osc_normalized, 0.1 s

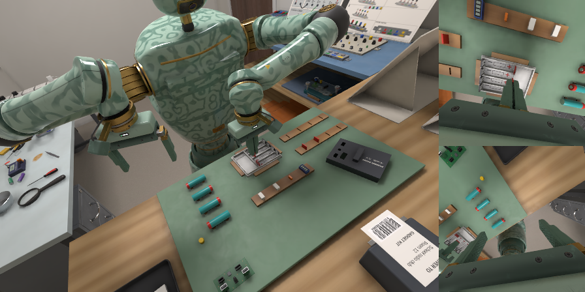R 411 -285 199, -1 0 -100, -38 -93 0, 110. L 439 -12 74, 0 0 -100, 0 -100 0, 2. Base. Camera 822 -239 533, -69 23 -68, 48 86 -20

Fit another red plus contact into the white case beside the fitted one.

[0.000, 0.000, 0.000, 0.000, 0.000, 0.000, -1.00, 0.001, 0.001, -0.027, 0.000, 0.000, 0.000, 1.00, 0.000, 0.000, 0.000]
